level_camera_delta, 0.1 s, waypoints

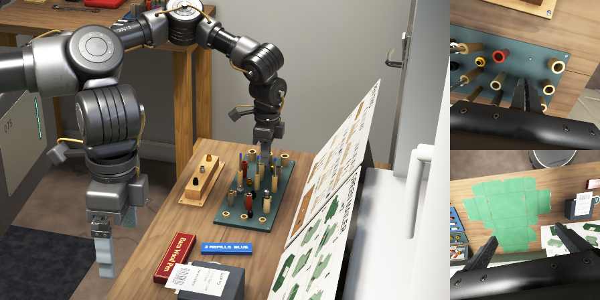R -150 640 836, 0 100 0, 14 0 99, 110. L 112 980 1644, 0 100 -1, 26 1 96, 5. Base. Camera 1022, 0 50 87, 100 -1 0

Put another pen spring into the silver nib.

R499499500 L494480498500500499495 B500500500
